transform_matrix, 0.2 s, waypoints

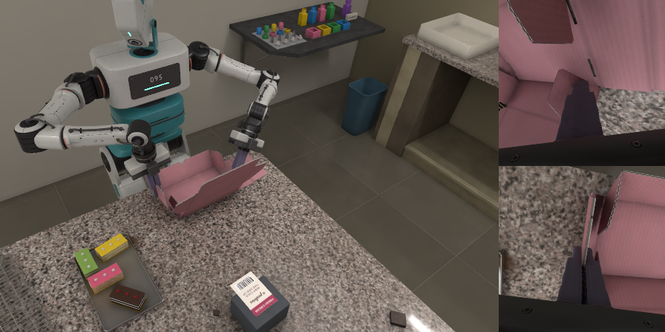R 459 -188 95, 0 11 -99, 2 99 11, 2. L 508 94 46, 25 -58 -78, 21 82 -54, 0. Base. Camera 1323 -550 1044, -56 49 -67, 62 78 6
right matrix: -1.000 0.016 -0.004 0.459 0.015 0.994 0.108 -0.188 0.006 0.108 -0.994 0.095; gripper: 0.002
left matrix: -0.946 0.206 0.249 0.508 0.026 0.816 -0.578 0.094 -0.322 -0.541 -0.777 0.046; gripper: 0.000
base: 0.000 0.000 0.000

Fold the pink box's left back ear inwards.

right matrix: -1.000 0.023 -0.003 0.459 0.022 0.994 0.111 -0.187 0.005 0.111 -0.994 0.095; gripper: 0.000
left matrix: -0.886 0.256 0.387 0.532 0.024 0.858 -0.513 0.060 -0.463 -0.445 -0.767 0.034
base: 0.000 0.000 -0.001
